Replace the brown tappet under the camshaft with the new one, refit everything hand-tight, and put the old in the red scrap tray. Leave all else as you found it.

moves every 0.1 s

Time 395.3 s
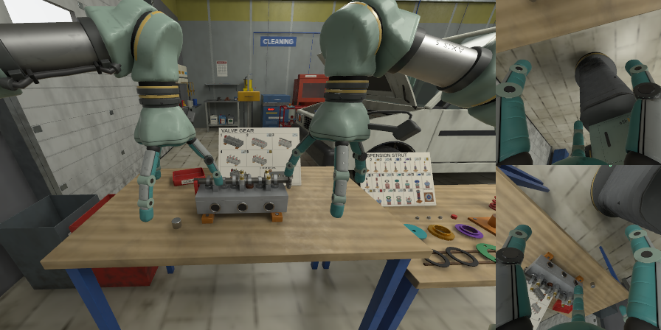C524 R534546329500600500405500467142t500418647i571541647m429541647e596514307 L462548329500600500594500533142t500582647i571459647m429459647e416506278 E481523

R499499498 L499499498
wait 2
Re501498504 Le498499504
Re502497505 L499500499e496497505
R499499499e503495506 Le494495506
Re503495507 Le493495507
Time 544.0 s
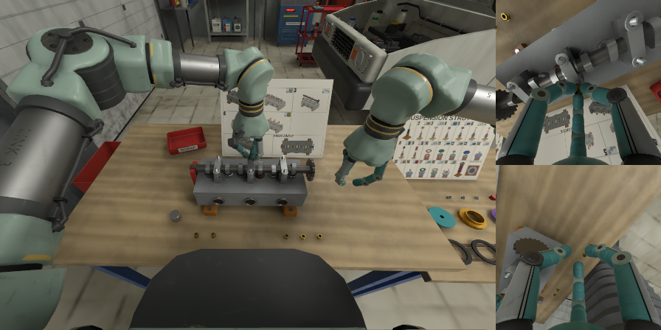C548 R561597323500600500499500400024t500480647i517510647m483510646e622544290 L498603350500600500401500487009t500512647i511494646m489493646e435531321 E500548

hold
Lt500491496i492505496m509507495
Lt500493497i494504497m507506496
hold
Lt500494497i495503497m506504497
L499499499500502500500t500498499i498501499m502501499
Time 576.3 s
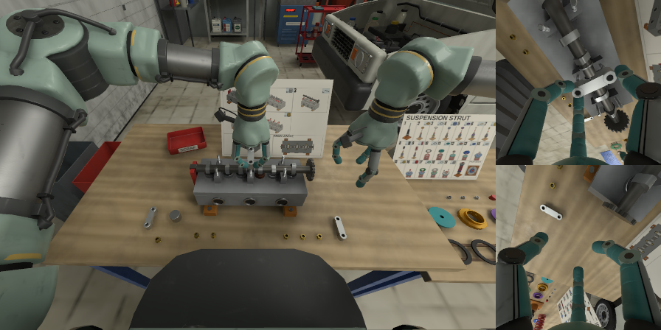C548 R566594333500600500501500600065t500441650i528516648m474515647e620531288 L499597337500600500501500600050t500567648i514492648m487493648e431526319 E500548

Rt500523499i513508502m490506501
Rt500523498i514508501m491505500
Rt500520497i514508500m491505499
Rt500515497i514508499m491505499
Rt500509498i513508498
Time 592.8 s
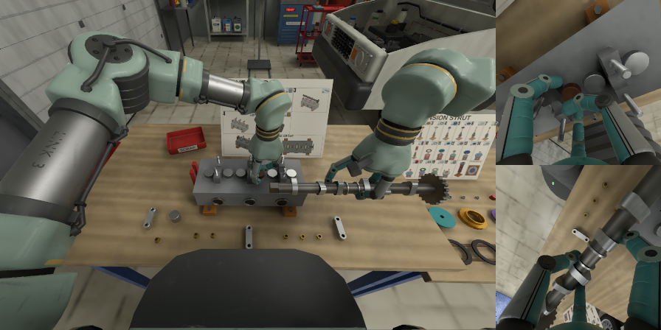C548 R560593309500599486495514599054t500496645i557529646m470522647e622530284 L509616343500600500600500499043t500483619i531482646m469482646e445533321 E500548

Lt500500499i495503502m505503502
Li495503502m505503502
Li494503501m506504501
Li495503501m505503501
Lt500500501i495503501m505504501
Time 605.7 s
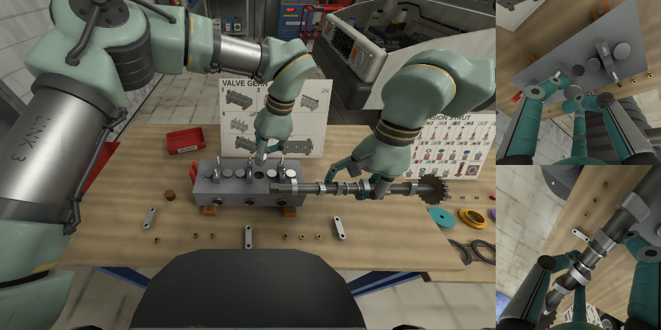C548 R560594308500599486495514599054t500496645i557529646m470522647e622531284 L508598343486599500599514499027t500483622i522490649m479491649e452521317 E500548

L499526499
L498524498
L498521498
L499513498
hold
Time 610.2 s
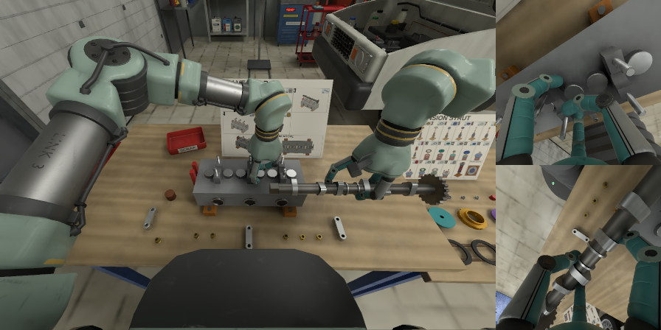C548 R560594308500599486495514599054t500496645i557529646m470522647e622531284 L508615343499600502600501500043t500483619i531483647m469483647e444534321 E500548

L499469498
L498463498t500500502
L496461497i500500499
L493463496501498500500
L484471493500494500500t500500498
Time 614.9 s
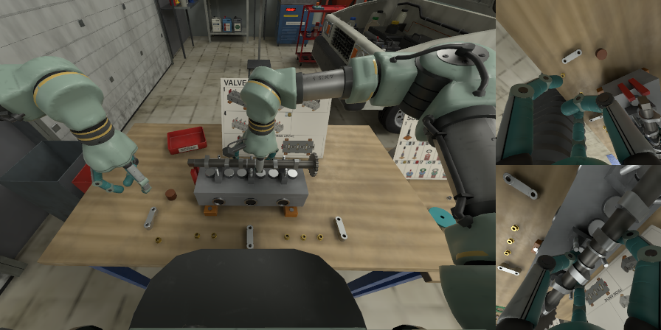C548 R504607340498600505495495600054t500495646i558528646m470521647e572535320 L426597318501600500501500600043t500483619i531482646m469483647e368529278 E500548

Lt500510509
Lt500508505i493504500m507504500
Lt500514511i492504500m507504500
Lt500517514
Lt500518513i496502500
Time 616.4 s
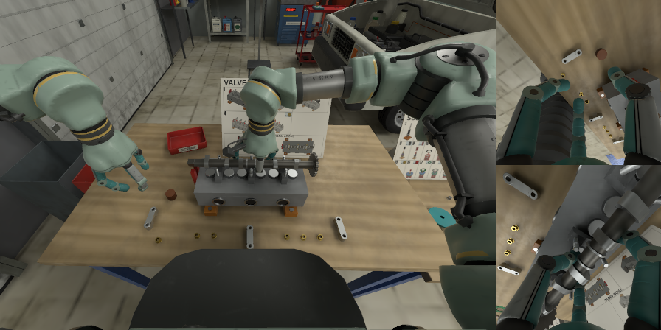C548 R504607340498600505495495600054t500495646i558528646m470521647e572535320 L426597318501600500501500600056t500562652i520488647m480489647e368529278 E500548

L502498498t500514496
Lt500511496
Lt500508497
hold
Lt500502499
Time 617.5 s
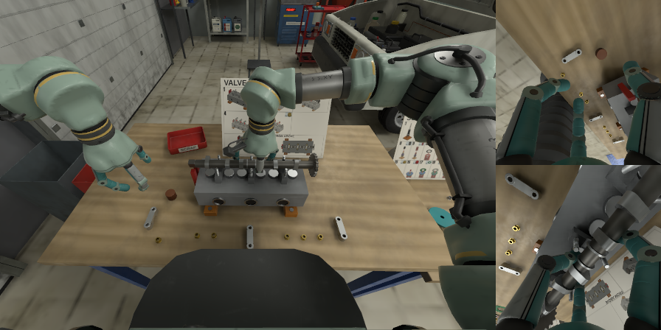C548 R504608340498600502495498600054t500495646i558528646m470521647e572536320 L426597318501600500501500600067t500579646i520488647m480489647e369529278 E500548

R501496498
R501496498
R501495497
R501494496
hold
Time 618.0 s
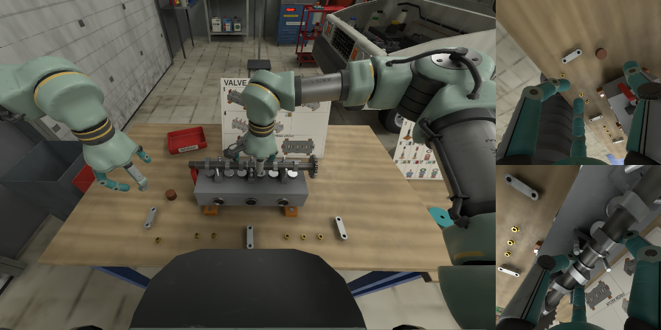C548 R504609340498600502495498600054t500495646i558528646m470520647e572537320 L426597318501600500501500600067t500579646i520488647m480489647e369529278 E500548

R501492496
R501493497499499500500
R501493498497499500500
R501494499495499500500
R501495499493500500500
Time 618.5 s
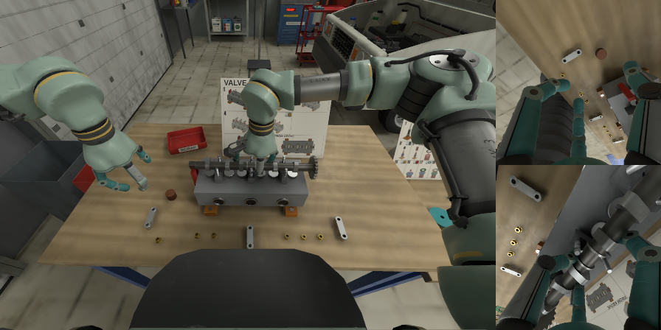C548 R504609340498600498495502600054t500495646i557529646m469520647e572537320 L426597318501600500501500600067t500579646i520488647m480489647e369529278 E500548

R501496500491500500500
R501496500490500500500
R501496501490499500500
R501496500492499500500
R501497500495499500500
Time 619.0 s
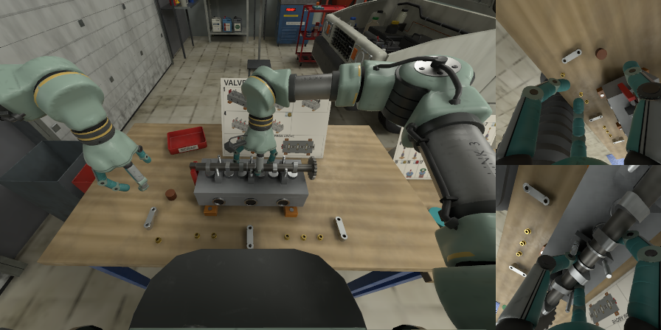C548 R504611340498598483495517598054t500496646i557529646m470520647e569540321 L426597318501600500501500600067t500579646i520488647m480489647e369529278 E500548

R501498499
R501498499
R501498498
hold
hold
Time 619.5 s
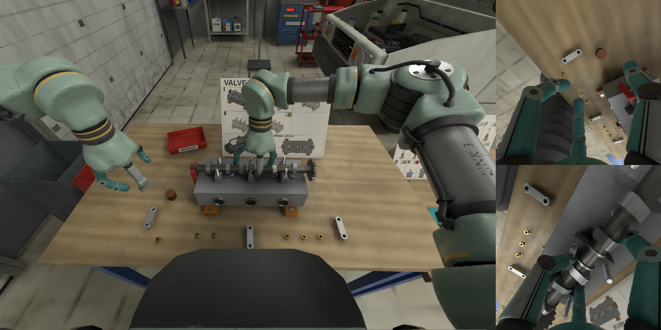C548 R504613340499598481494519598054t500496646i557529646m470520647e568541322 L427597318501600500501500600067t500579646i520488647m480489647e369529278 E500548

Ri496505501m499496500
Ri493508501m498494499
Ri491509501m498490498
Rt500508493i501507501m490499500
Rt500487498i507503501m482503500
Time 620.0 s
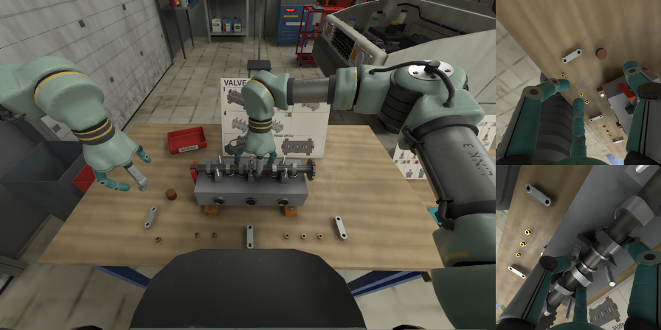C548 R504613340499598481493519598059t500498644i555541647m466526647e568542322 L426597319501600501501499600067t500579646i520488647m480489647e369529279 E500548

R501493502501502500500i514496500m475505499
Rt500487497i507495499m476507497
Rt500483499i501496499m483507497
R502506498499501500500t500493503m500504500
Rt500497504m512497501
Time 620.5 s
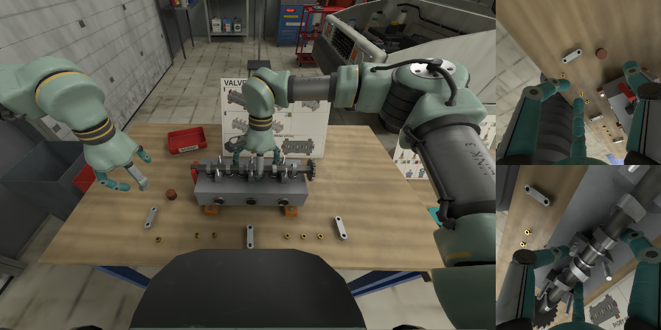C548 R504612341498598482495518598092t500477644i563536646m443535645e568541323 L427597319501600501501499600067t500579646i520488647m480489647e369529279 E500548

Rt500501504m515493502
Rm511492501
Rm506494500
Rm507492500
Rm508489499
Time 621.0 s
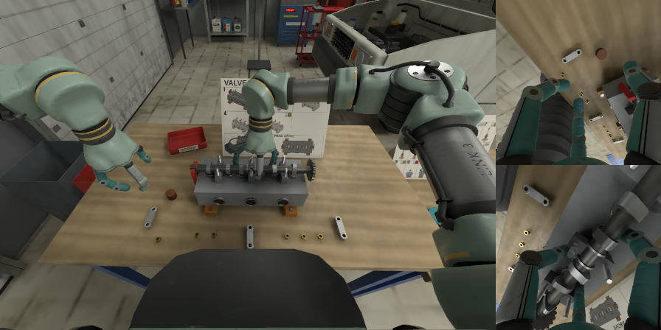C548 R504613341498598481495518598080t500478647i563536646m457527646e568542322 L427597319501600501501499600067t500579646i520488647m480489647e369529279 E500548

Rm508488499
Rm504488500
R501498497m498491501
R501492497m492495501
R501483496m486498501
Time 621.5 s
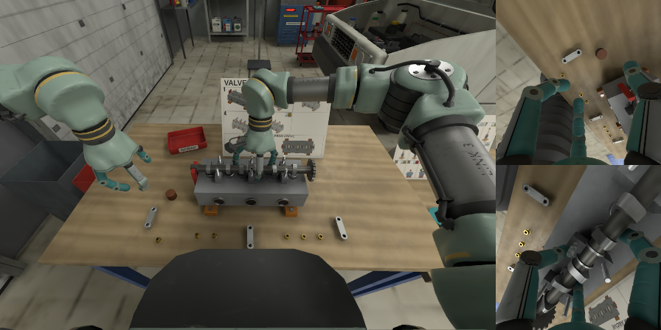C548 R504612341498598481494519598078t500478647i563536646m460523648e568541322 L427597319501600500501500600067t500579646i520488647m480489647e369529278 E500548

R502472496m483501499
R503463496m483502497
R508460494500506499500m486500496
R515462492501513497500m490498496
R527469487502527495500m506500500
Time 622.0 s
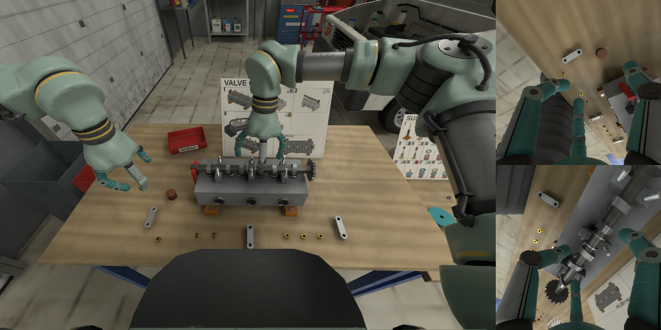C548 R506599340498598482500518598088t500478647i563536646m444526645e571533320 L427597319501600501501499600067t500579646i520488647m480489647e369529279 E500548

R538476482503540493500t500499500m511500502
R548484478504551492500m511500502
R552489475504556492500
R553495474504558492500
R553498474504559493500
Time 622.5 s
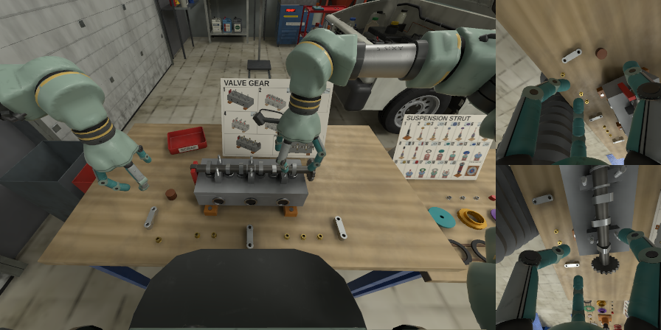C548 R527592330498599490573508568082t500477647i563536646m455526646e591529312 L426597319501600501501499600067t500579646i520488647m480489647e368529279 E500548

R553502474505559494500
R552504474505559495500
R551507475505558496500
R547508476504555497500
R539509480503545498500
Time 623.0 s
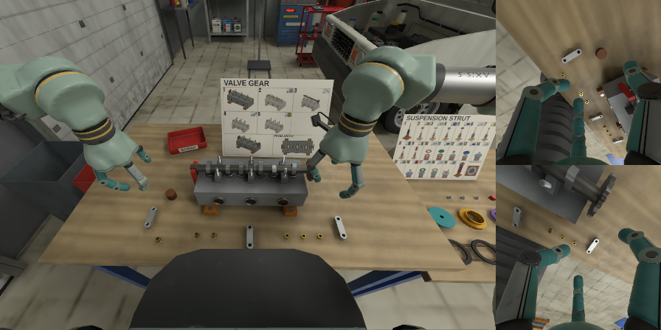C548 R548595320499600498599500489082t500477647i563536646m455526646e613533298 L426597319501600501501499600067t500579646i520488647m480489647e368529279 E500548

R528507485503532499500
R515504492502517499500
R506501496
R501500499500502499500
hold
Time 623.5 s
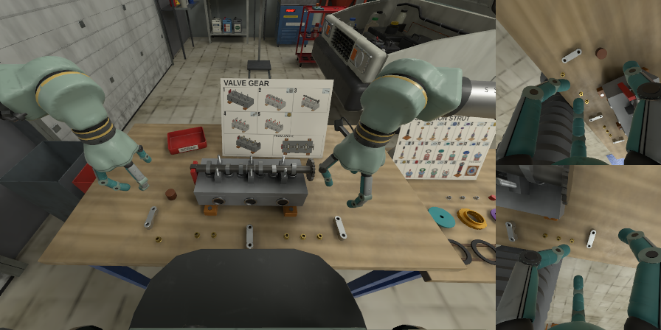C548 R554597318500600501595500468082t500477647i563536646m455526646e619536292 L426597319500600501501499600067t500579646i520488647m480489647e368529279 E500548

R500499499
Rt500488500i491495500m509495500
Rt500472501i476486502m515491501
Rt500465502i476486502m515492502
Rt500469500i479488501m515492501
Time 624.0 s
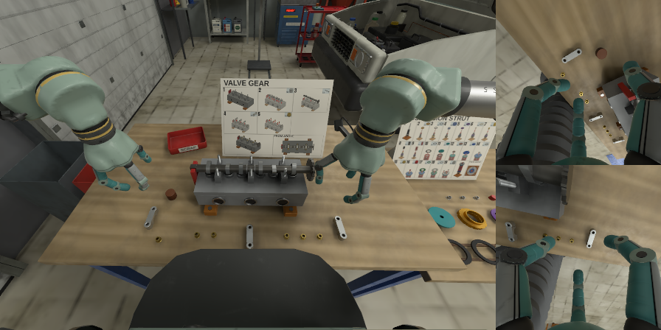C548 R554597318500600500595500468075t500447649i541524648m469518648e619536292 L426597319500600501501499600067t500579646i520488647m480489647e368529279 E500548

Rt500478499i481489499m513492499
Rt500484499i482490499
Rt500488499i486492499
hold
Rm501500500
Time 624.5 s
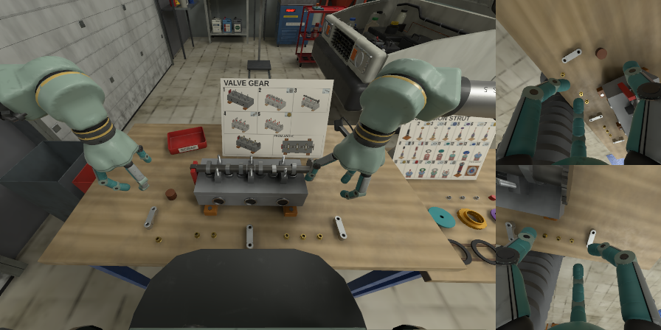C548 R554597318500600500595500468066t500424647i521512647m480511646e619536292 L426597319500600501501499600067t500579646i520488647m480489647e368529279 E500548

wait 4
R500500499
hold
hold
hold
R503506496500509500500t500497499 L499505497
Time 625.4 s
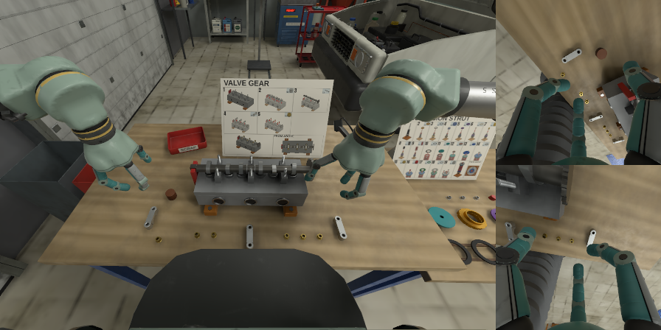C548 R554597318500600500595500468066t500424647i520512647m480512646e619536292 L426597319500600501501499600067t500579646i520488647m480489647e368529279 E500548

R507515492500519501500 L498513495
R513529485500536501500 L495527491
R518540479500548500500t500499500 L492538488e495518499
R521548474500558500500 L490551484
R523551473500561500500 L488558482500500501500
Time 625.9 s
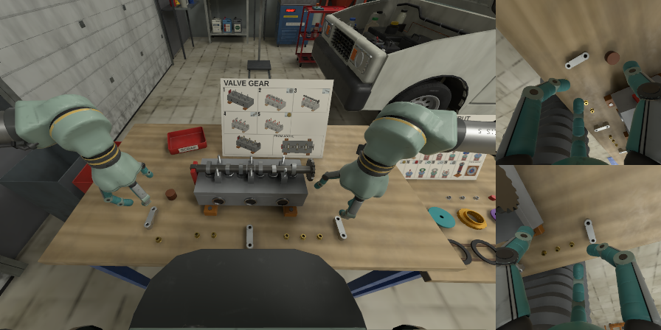C548 R560613311500600500558500419068t500421646i520512647m480512646e625546287 L423612315500600500501500600067t500579646i520488647m480489647e366536278 E500548

R522552473500559500500 L489558482
R520550476500552500500 L490552485
R515542482500537500500 L494539490
R509531489500522500500 L496527494
R504517495 L498514498
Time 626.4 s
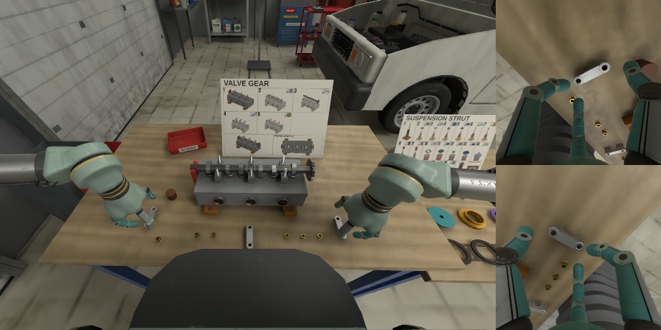C548 R567632303500600500501500400067t500421646i520512647m480512646e632561278 L420632310499600500501500600067t500579646i520488647m480489647e363547278 E500548

R501507498 L499506499
R500501499501501500500
hold
hold
hold
hold
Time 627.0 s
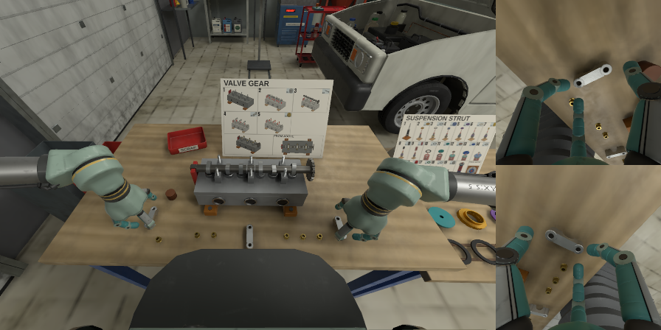C548 R567633303500600500499500400067t500421646i520512647m480512646e632562277 L420633310500600500501500600067t500579646i520488647m480489647e363548278 E500548

L500499500
hold
hold
hold
R500503499 L499504500
R500508500 L499508500
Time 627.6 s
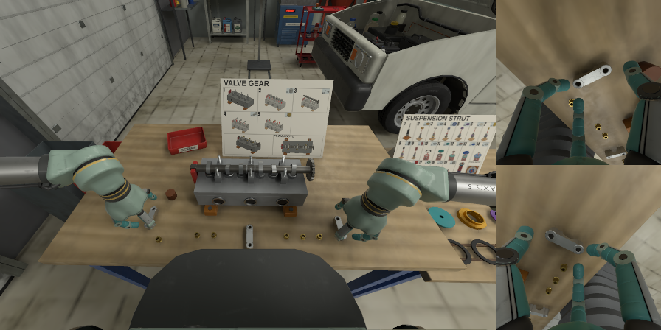C548 R567634303500600500499500400067t500421646i520512647m480512646e632562277 L420634311500600500501500600067t500579646i520488647m480489647e363548278 E500548

R500512500 L499512500
R500513500 L500513500e499511502
R500512499 L500513499
R500511498 L500511499
R500507498 L500507499
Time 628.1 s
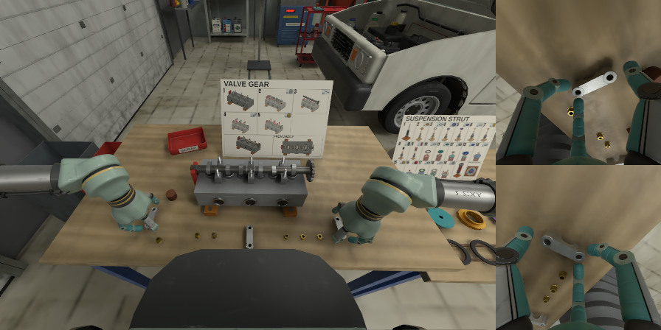C548 R567640303500600500499500400067t500421646i520512647m480512646e631565278 L420640311500600500501500600067t500579646i520488647m480489647e364553279 E500548

R500503499
hold
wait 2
Lt500490501i493505500m507504500
hold
Lt500490500i492505499m508504499
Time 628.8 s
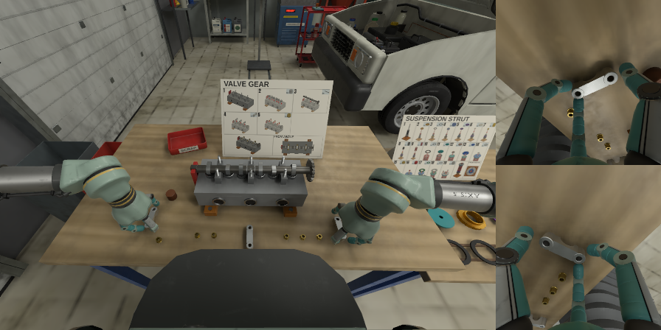C548 R567640303500600500499500400067t500421646i520512647m480512646e631566278 L420640311500600500501500600055t500571647i516491647m484491647e364553279 E500548

Lt500492499i491505497m509505497
Lt500493499i489505496m510505497
Lt500493499i489505495m510505496
L500499499t500492500
Lt500492501i490505495
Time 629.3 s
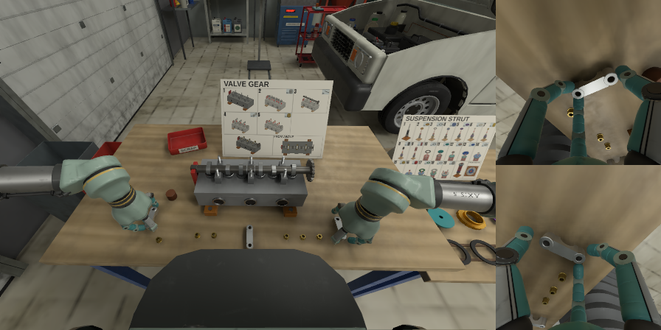C548 R567640303500600500499500400067t500421646i520512647m480512646e631566278 L420640311500600500501500600049t500567645i513492648m487493648e364553279 E500548

Lt500492503
Lt500492504
hold
hold
hold
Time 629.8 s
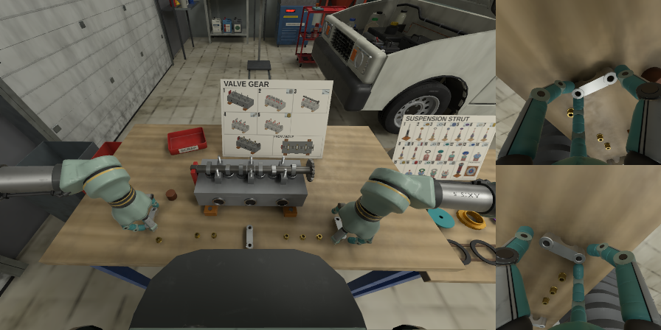C548 R567640303500600500499500400067t500421646i520512647m480512646e631566278 L420640311500600500501500600049t500567648i513492648m487492648e364553279 E500548

Rt500511501i493496500m506497501
hold
Rt500511500i492495499m507496500
Rt500507499i491495497m509495497
Rt500506499i490494496m510494496
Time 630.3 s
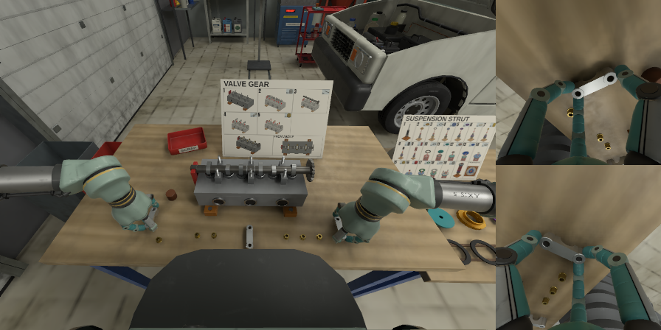C548 R567640303500600500499500400050t500433646i513508647m486508647e631565278 L420640311500600500501500600049t500567648i513492648m487492648e364553279 E500548

Rm510494496
Rt500506501
Rt500506502i491495496
R500499499t500507504
Rt500508504
hold
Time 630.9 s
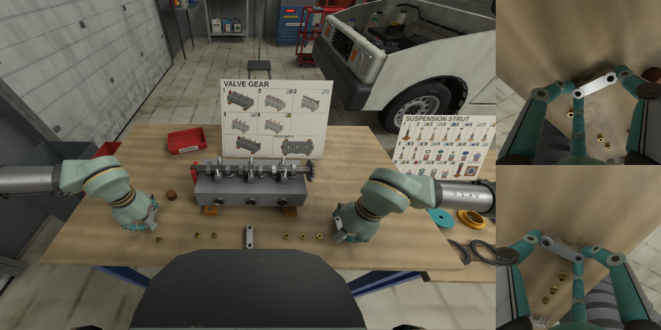C548 R567640303500600500499500400049t500432648i513507647m486508648e631565278 L420640311500600500501500600049t500567648i513492648m487492648e364553279 E500548

hold
hold
R500491498 L500491499
R500481499 L501481499
R498465501 L506465502
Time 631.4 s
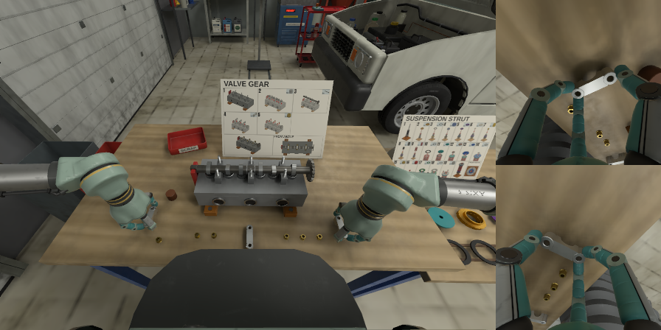C548 R567637303500600500499500400049t500433649i513508648m486508648e631564277 L420637311500600500501500600049t500567648i513492648m487492648e364552278 E500548

R496452502 L513453505
R488438508 L527444513
R480431515 L540441519
R468432525e473462540 L552443525e539463544
R459438532 L558447528
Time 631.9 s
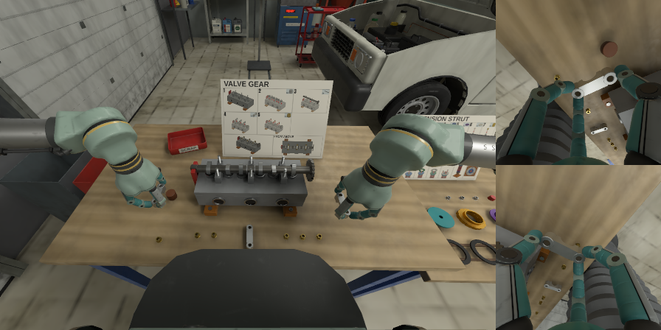C548 R559610310500600501499501400049t500433649i513508648m486508648e627552285 L434614319499600500501500600049t500567648i513492648m487492648e371540288 E500548

R450448539 L562452530
R444458543 L565455530
R439470546 L566461530
R439479546 L566467529
R445489541 L559478526
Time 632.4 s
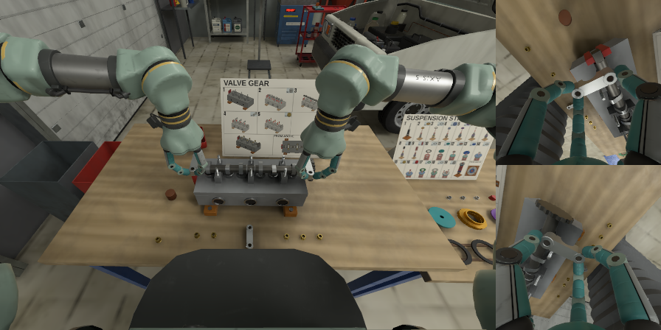C548 R535595329500600500499500400049t500433649i513508648m486508648e604540307 L462596332499600500501500600049t500567648i513492648m487492648e395527306 E500548

R455497534 L549488522
R470505522 L532501514
R482509512 L518508507
R492507505 L507508502
R497503501 L502504500
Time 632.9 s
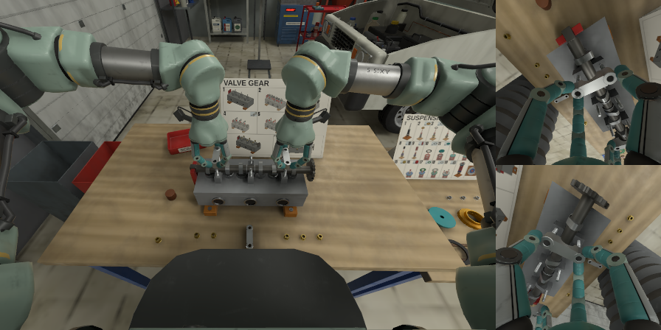C548 R524597337500600500499500400049t500433649i513508648m486508648e591540315 L474597337499600500501500600049t500567648i513492648m487492648e409527313 E500548

hold
hold
hold
R501502499501500500500 L499502499500500499500
R501505499501499500500 L499505499
R500507498 L499507499500500499500
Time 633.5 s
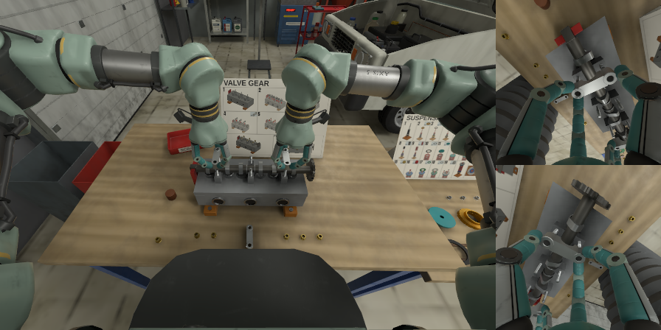C548 R524598337500600501499501400049t500433649i513508648m486508648e591541315 L474598337500600500501500600049t500567648i513492648m487492648e408528313 E500548

R500507498 L499507499500500499500
R500507498 L500507499
R500508499 L500508499
R500511499 L500511499
R500513499 L500513498
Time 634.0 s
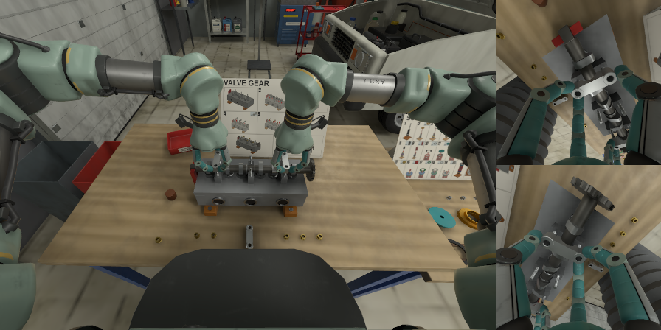C548 R524602337500600501500501400049t500433649i513508648m486508648e591544315 L474602337501600500501500600049t500567648i513492648m487492648e408531314 E500548

R500514499 L500514498
R500513499 L500513499
R500509499501500500500 L500509499
hold
hold
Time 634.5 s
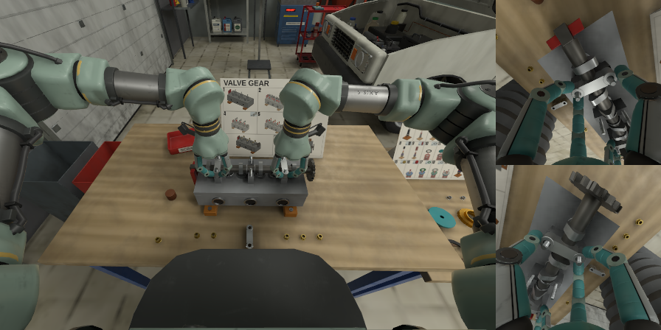C548 R524607337500600502500502400049t500433649i513508648m486508648e591547315 L474607337501600500501500600049t500567648i513492648m487492648e408534315 E500548

hold
Lt500509499i506496500m494496500
Lt500512497i506497499m494497499
Lt500515495i506497499m494497499
Lt500510497i505497500m495497500
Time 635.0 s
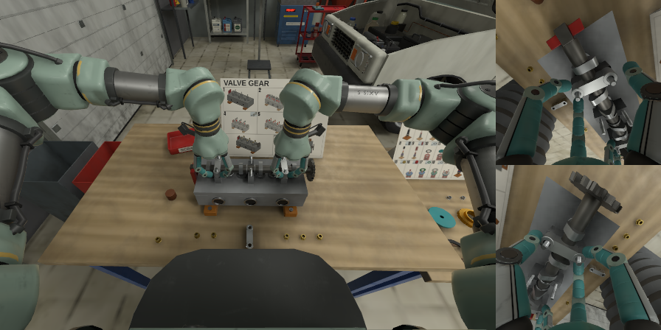C548 R524607337500600502500502400049t500433649i513508648m486508648e591547315 L474607337501600500501500600066t500580645i519489647m481489647e408534315 E500548

Lt500503500i502499500m498499500
hold
Lt500498502
Lt500498501
Lt500498501
hold
Lt500499500
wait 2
Rt500491499i506504500m494504500
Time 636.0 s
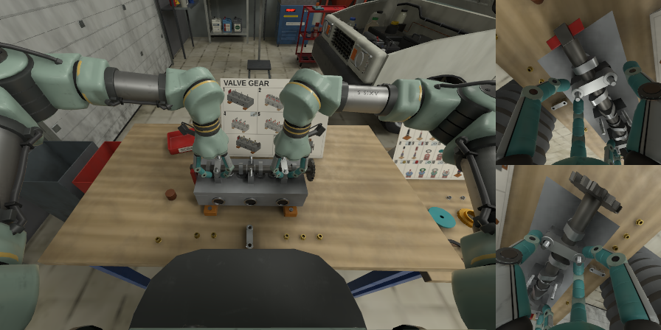C548 R524607337500600502500502400050t500433649i513508648m486508648e591547315 L474607337501600500501500600068t500579646i520488647m480488647e408534315 E500548

Rt500489498i506503499m494503499
Rt500484495i506503499m494503499
Rt500488497i505503500m495503500
Rt500493498i502501500m498501500
Rt500496499
Rt500495499m501499500
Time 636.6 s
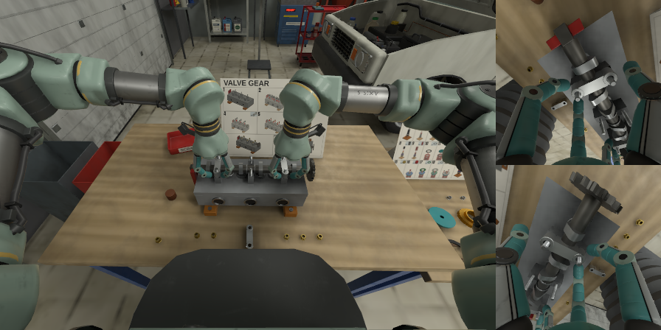C548 R524607337500600502500502400072t500415645i520512647m479512647e591547315 L474607337501600500501500600068t500579646i520488647m480488647e408534315 E500548

Rt500495499
Rt500495498
Rt500492496
hold
Rt500496498
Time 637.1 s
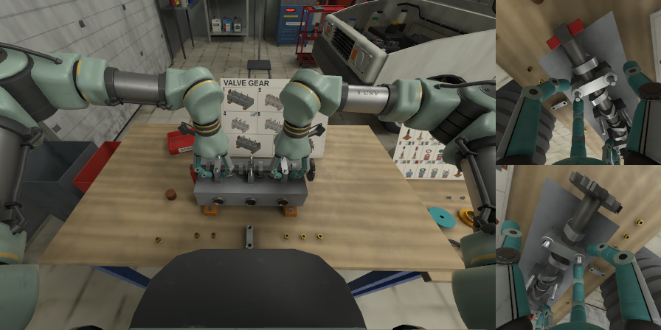C548 R524607337500600502500502400078t500404640i520511647m480511647e591547315 L474607337501600500501500600068t500579646i520488647m480488647e408534315 E500548

hold
R500498498t500517507i497499500m502499500 L500497498
R500491498t500527507 L500491498
R500482498i498499500 L500482498
R501473497500498500500t500517500 L501474497
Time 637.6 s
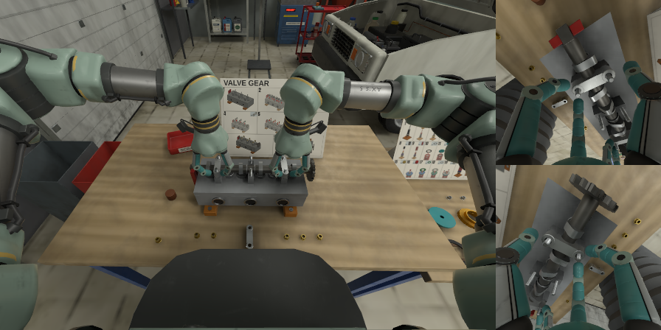C548 R524604337500600502500502400059t500429647i518511647m482510647e591546315 L474604337501600500501500600068t500579646i520488647m480488647e408533314 E500548

R503470495500494500500t500516500 L503470493
R508475488500485500500t500520500 L510475480
R513483482500475499500t500518500 L519485466e513487501
R517493477500466499500t500513500 L529499450e522497507
R519499475500460499500t500512500 L535512440500500501500e529505512
